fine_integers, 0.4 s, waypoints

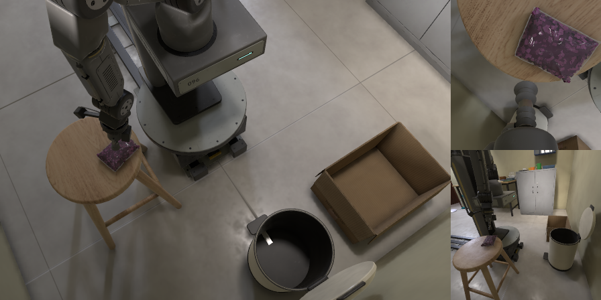R 189 -316 553, 6 -30 -95, -83 52 -22, 40. Camera 680 -253 1472, -33 20 -92, 52 86 0
18908,-31642,55328,14343,-26611,4505,4000

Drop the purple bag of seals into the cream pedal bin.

18006,-31499,55161,14282,-26571,4084,4000
